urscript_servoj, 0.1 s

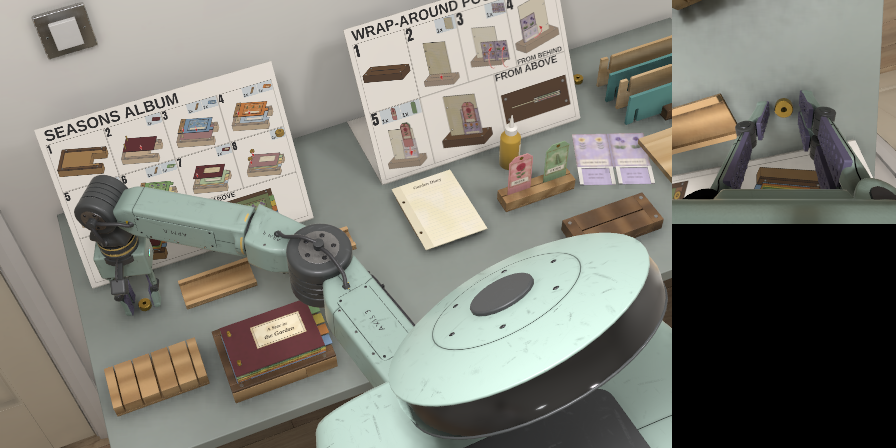R joints -1 93 -89 50 -89 93 -109, 835 304 27, 0 0 -100, 34 94 0, 34. Torso joints 617. Base. Camera -244 268 1337, 62 -19 -76, -39 -92 -9
servoj([-0.0259, 1.6178, -1.5451, 0.8722, -1.5477, 1.6239, -1.8986])
rq_move(182)
set_torso([0.617])
set_base([0.000, 0.000, 0.0000])

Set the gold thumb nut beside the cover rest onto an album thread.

servoj([-0.0244, 1.6115, -1.5486, 0.8753, -1.5512, 1.6164, -1.8967])
set_base([0.000, 0.000, -0.0002])
